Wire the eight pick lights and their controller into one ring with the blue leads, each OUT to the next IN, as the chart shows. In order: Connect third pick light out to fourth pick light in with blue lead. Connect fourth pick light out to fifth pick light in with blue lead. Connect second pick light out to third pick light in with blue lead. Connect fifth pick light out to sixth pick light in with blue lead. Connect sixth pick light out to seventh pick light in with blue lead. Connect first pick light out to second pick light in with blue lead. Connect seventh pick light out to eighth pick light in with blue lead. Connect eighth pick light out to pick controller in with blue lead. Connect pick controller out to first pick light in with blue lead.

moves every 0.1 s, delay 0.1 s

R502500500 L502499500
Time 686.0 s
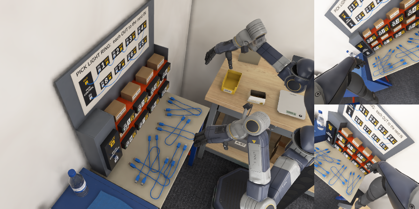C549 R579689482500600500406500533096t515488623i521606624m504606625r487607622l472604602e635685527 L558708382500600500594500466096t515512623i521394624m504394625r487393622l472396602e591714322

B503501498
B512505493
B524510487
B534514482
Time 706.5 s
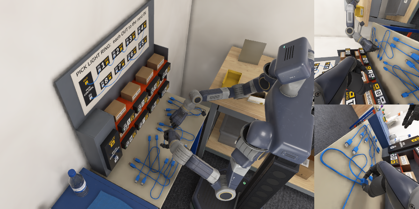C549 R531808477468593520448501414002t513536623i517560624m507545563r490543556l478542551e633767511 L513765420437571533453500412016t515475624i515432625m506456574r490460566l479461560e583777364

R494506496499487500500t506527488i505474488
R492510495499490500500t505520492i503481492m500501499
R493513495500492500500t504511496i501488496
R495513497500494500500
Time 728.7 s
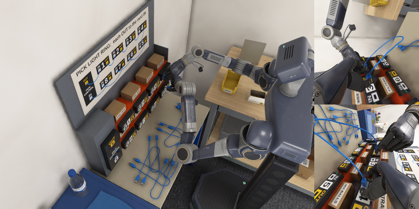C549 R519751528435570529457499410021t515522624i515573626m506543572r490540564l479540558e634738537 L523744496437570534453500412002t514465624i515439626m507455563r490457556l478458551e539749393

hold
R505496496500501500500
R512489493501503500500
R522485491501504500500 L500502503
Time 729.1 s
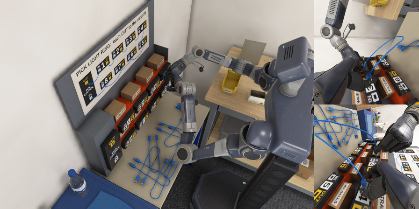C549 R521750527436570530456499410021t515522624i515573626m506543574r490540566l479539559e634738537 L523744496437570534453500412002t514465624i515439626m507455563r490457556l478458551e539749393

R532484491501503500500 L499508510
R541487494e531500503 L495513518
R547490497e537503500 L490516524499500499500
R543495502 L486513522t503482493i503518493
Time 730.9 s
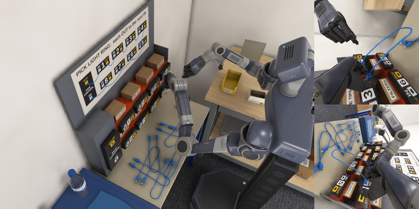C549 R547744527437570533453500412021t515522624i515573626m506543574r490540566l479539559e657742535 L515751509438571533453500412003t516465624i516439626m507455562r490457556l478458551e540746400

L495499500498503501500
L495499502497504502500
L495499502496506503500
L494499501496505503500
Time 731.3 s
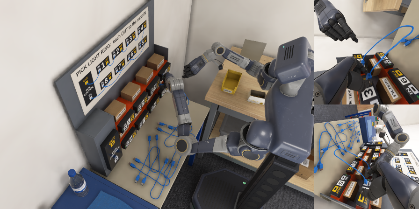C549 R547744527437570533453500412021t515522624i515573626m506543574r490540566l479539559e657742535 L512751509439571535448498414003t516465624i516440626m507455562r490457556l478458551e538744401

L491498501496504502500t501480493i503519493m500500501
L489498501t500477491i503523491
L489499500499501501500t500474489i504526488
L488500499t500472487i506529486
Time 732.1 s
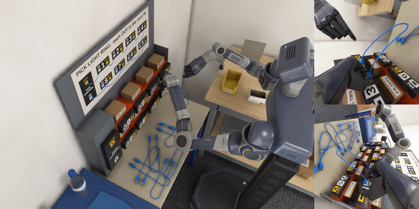C549 R548744527437570533453500412021t515522624i515573626m506543574r490540566l479539559e657742535 L510751511440572535442491419001t519463624i516439625m507455563r490457556l478458551e537739404

L490499498
L494500498502497500500
L499501498504495499500
L502501498506493498500
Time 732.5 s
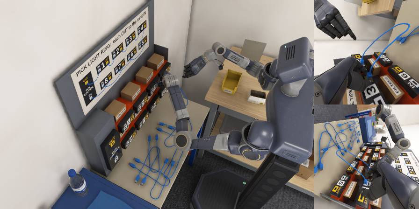C549 R548744527437570533453500412021t515522624i515573626m506543574r490540566l479539559e656742535 L509751511440572535443492419001t519463624i516439625m507455563r490457556l478458551e537739404

L504501497506493497500
L504500497
R502499498 L503499498501498500500
hold
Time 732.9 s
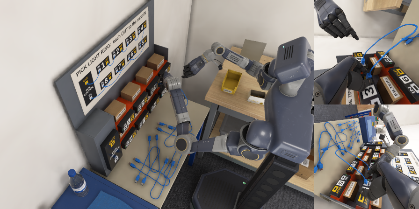C549 R547744527437570533453500412021t515522624i515573626m506543574r490540566l479539559e657742535 L510752511440571535449500414001t516463624i515439626m507455563r490457556l478458551e538743402

hold
Lt505468484
hold
Rt500504500i500496500 Lt504475489i505526489
Rt500507499i500492498 Lt501491497i501509497
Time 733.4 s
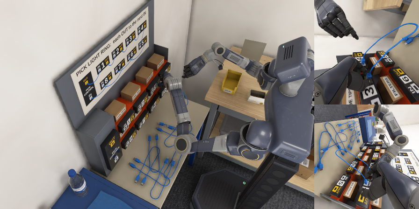C549 R547744527437570533453500412021t515522624i515573626m506543574r490540566l479539559e657742535 L510751511439571535450499414001t516463624i515439626m507455563r490457556l478458551e538743402

Rt500502500i500496499 Lt500501500i500499500
Rt500507499i500492498r500500499 Lt500502500i500498500
Rt501515496i502485496m500500497r500500497l500500498 Lt500503500i500497500
Rt500502500i500499500m500500501r499500500l500500501 Lt501503500i500496500
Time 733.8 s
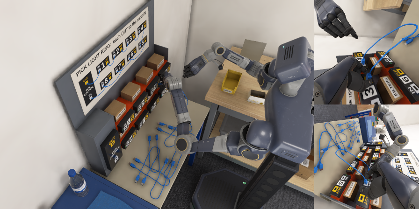C549 R547744527437570533453500412010t515528624i516564624m506543574r490540565l479539559e657742535 L510751510439571535450499414005t516466624i515436626m507455563r490457556l478458551e539743402

Rt500494501i499507502r500500501l500500501 Lt500513500i500490500m500502503r500502504l500502504
Li500493500m500501507r500501504l500501503
Lt499509500m499501509r500502507l501502506
Lt499503500l501500503
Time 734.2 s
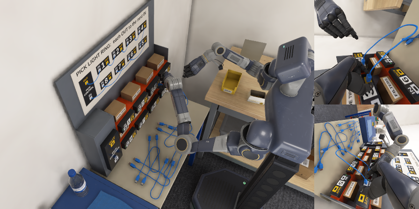C549 R547744527437570533453500412013t515527624i515567625m506543575r490540566l479539560e657742535 L511751511439571535450499414020t516477624i515428626m507457568r490459559l478460554e539743402

Lm500500505r500500504l500500503
Lr500500502l500500502
Lr500500502
Lr500500502
Ll501500501
Lr500500501
L502498498
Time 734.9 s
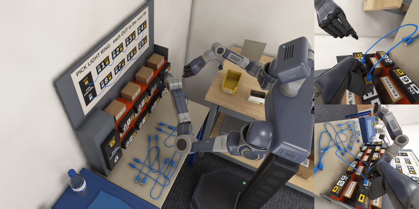C549 R547744527437570533453500412015t515526624i515568625m506543575r490540566l479539560e657742535 L510751511439571535450499414022t515479624i515428626m507457574r490459566l479461559e539743402

L507493494
L515486490
L525484485
R501500498 L532485482
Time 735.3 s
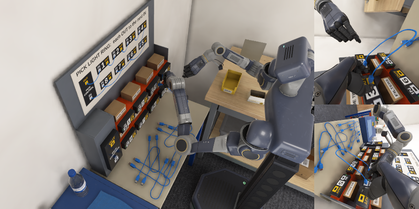C549 R547744527437570533453500412015t515526624i515568625m506543575r490540566l479539560e657742535 L515747508439571535450500414022t515479624i515428626m507457574r490460566l479460559e538744401

R501506499500504500500 L538491479e501507490
R502513500500509500500 L539496478
R503521501500514500500 L532501482499504499500
R504526501501518500500 L524505486499509498500
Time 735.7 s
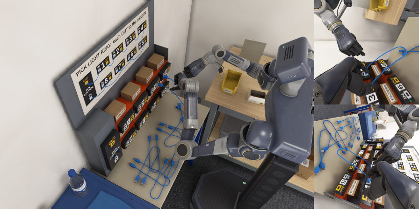C549 R548748528440570539445500416015t515526624i515568625m506543575r490540566l479539560e658744534 L531744500439571536449500414022t515479624i515428626m507457574r490460566l479460559e539747397

R504528502501519500500 L522511486498514498500
R504528501500519500500 L523515485498517498500
R503528501500519500500 L523519485498518498500
R503528502500520500500 L522523486498517498500
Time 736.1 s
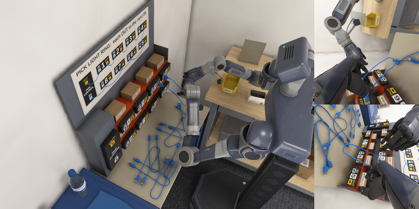C549 R550761530454570554424500435015t515526624i515568625m506543575r490540566l479539560e661754526 L541750494450573546432499427022t515479624i515428626m507457574r490460566l479460559e541752391

R504528503500520500500 L519527489499513498500
R504528503501519500500 L516531491499509498500
R502528502501519500500 L514539492
R501528501501519500500 L512547493
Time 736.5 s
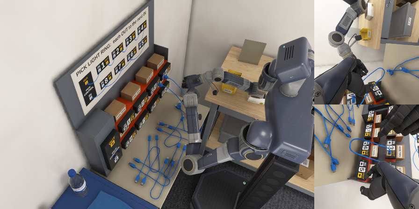C549 R552774532471571565408499460015t515526624i515568625m506543575r490540566l479539560e660766513 L549763490461575553420500440022t515479624i515428626m507457574r490460566l479460559e547759384

R499527499501519500500 L511551495e529522483
R498527498500519500500e487514473 L508551496
R497529497500514500500 L499549500
R495531495501509500500 L489545506
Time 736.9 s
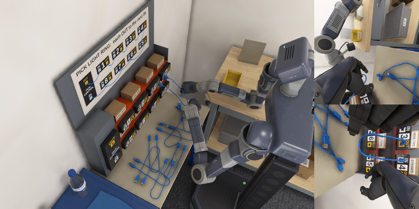C549 R552786532490571570401499487015t515526624i515568625m506543575r490540566l479539560e655774499 L553785489461576553420500440022t515479624i515428626m507457574r490460566l479460559e559769377

R490538491 L474531514
R486543487 L461517520
R486537487 L456513522
R489525490 L459515521
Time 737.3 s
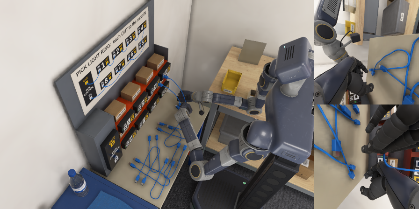C549 R547804527495571571400500492015t515526624i515568625m506543575r490540566l479539560e653777491 L540798496461576552420500440022t515479624i515428626m507457574r490460566l479460559e557768381

R495512494 L469514516
L480511511
L491506505
hold
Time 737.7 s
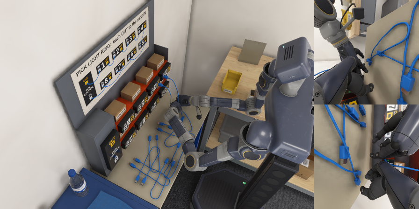C549 R545808526494570571400500492015t515526624i515568625m506543575r490540566l479539560e651778490 L527804502461576552420500440022t515479624i515428626m507457574r490460566l479460559e551762390

hold
hold
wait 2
L500499500
hold
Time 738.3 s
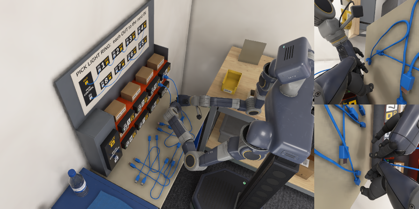C549 R545808526494570571400500492015t515526624i515568625m506543575r490540566l479539560e651778490 L527804502461576552420500440022t515479624i515428626m507457574r490460566l479460559e551762390

hold
L501500499
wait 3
R501505500t500502500i500498500
R501510500500501500500t501512498i502488497m500500498r500500499l500500498
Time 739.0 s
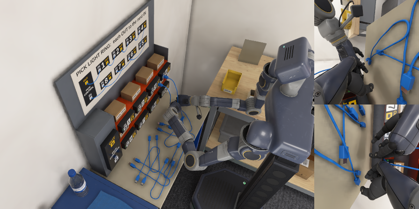C549 R545809526494570571400499492015t515526624i515568625m506543575r490540566l479539560e651777490 L527804502461576552420500440022t515479624i515428626m507457574r490460566l479460559e551762390

R501511500t500503500i500497500m500501500r499500500l501500500
R501511499t500512497i501488497m500500498r500500498l500500499
R501510500t499496501i499505501m500500501r500500501l500500501
R501509500i499504501
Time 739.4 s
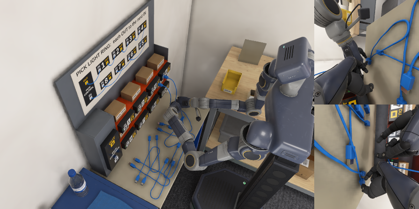C549 R545813526495570571400499493003t515534623i516560624m506543573r490540565l479539559e651778488 L527804502461576552420500440022t515479624i515428626m507457574r490460566l479460559e551762390

Rt500494502i499506502
Rt500497501i499505502
Rt500499500i499506501
Rt500501500i499506501
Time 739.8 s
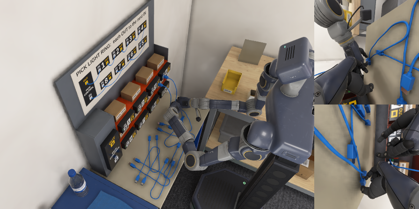C549 R545814526494570571400498493010t515528625i515562625m506543574r490540566l478539560e651778488 L527804502461576552420500440022t515479624i515428626m507457574r490460566l479460559e551762391

Rt500506500i500499501 Lt500496500i500504500
Ri500498501 Lt500493499i500508498r500500499
Rt500506500i500496500 Lt500497500i500503500r501500500
Ri501494500 Lt501493498i501508498m500500499r500500499
Rt501512496i502487496m500500499r500500499l501500499 Lt501486496i502515496m500500497r500500497l500500498
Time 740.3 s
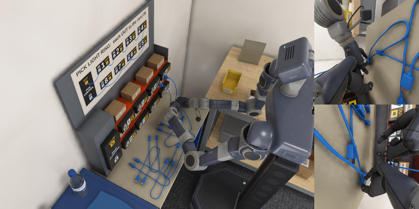C549 R544814526494570571400498493005t515532625i515561626m506543574r490540566l478539560e651778488 L527804502461576552420500440014t515474624i515433625m507457574r490460566l479460559e551762391

Rt503525490i505475489m500500497r500500497l501500497 Lt500501500i500498500m499500500r500500501l500501501
R503505497t505535483i507467482e500499504 Lt499506502i499492502r500500501
R510502494m500500497r500500497e507502489 Lm500500502r500500502
R516498490i507467482m500500497r500500497l500500498e511504474
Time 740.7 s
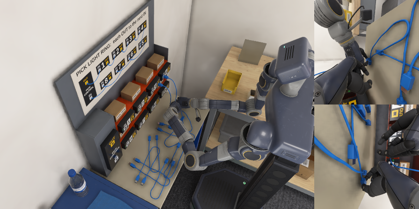C549 R545814526494570571400499493002t514534624i516559625m506544572r490540564l479539557e651778488 L527804502461576552420500440010t515471623i516435625m506457573r490460566l479461559e551762391

R517495489m500500497l501500498e514499499
R517494491m500500497r500500497l501501498e516494521
R517496493m500500497r500500497l500501498
R517495491 L504500504
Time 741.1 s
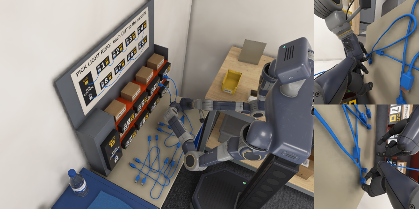C549 R551813522494570571400499493001t514535624i516559625m506544569r490540561l479540555e657778487 L527804502461576552420500440016t515475624i516432625m506457574r490460566l479461560e551762390

R521493488t505532485i506468483m500500497r500501497l500500498 L511502511
R526492486m500500497l500501498e519486529 L519504520
R529493485499500499500t506533484i507467482m500500497e517481537 L528506530
R529494486m500501498r499501499l500501499e513479537 L531506534
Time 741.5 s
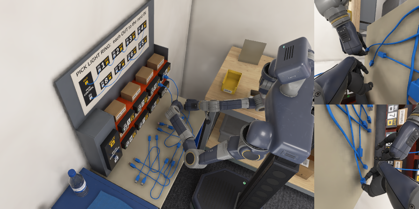C549 R560810518494570571400499493001t514535624i517559626m507544565r490540557l479541552e665773497 L531805507461576552420500440016t515475624i516432625m506457574r490460566l479461560e552761394

R526495488499500498500m500501498l500501499e509480531 L525505528
R519496491e504485521 L516503517
R509498494r500502499e501493510 L508501506
Rt505532485i506468484 Ll500499500
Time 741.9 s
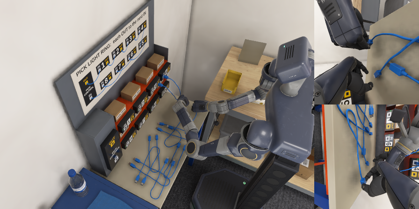C549 R570809513495571570400501492002t515535624i516559625m507545563r490541556l478542551e670764510 L542808520461576552420500440016t515475624i516432625m506457574r490460566l479461560e553759404

Rt504525490i505475489
Rt503516494i503483493m500501499r500501499l500500499 Ll501499500
Rt503516495i503483494
L501500499500501500500t500498500i499502500
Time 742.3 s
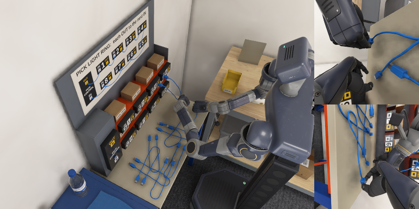C549 R571808512496571570400501493003t515535624i516559626m507545562r490543556l478542551e670764511 L542808520461576552420500440016t515475624i516432625m506457574r490460566l479461560e554759404

Rm500499501 L501501497501503501500t500495499i500504499r500500499l500500499
L502503494502505502500t500499500i500501500r499500500l500501500
L503506490504507502500r499500500
L503508488504509502500r500500501
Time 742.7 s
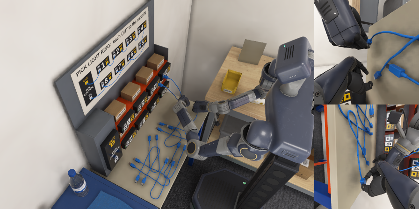C549 R571808512496571570400501493003t515534624i517559626m507545562r490543555l478542550e670764511 L542809519462574555418499443012t515472624i515434625m506457574r490460566l479461559e554760404

L503509490503508502500
L502510494502505501500
L501509497501503501500
L501509498
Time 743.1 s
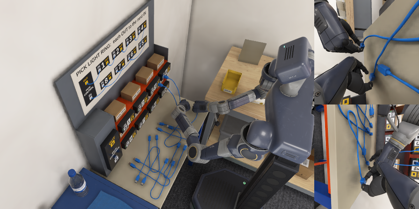C549 R571808512496571570400501493003t515534625i517559626m507545563r490543555l478542550e670764511 L543813516466571562412500452014t515473624i515433626m506457574r490460566l479461560e556762401

L501507498500500500500
hold
hold
Lt500495500i500505500
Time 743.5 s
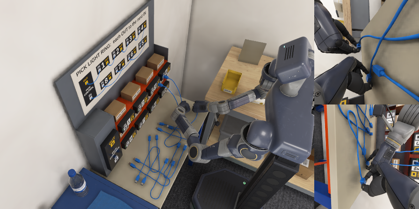C549 R571808512496571570400501493003t515534625i517559626m507545563r490543555l478542550e670764511 L544815515467570563411500453014t514474624i515433625m506457574r490460566l479461560e557763401

hold
Lt501494500i501506500
Lt501495500i501507500
Lt501495500i501507500
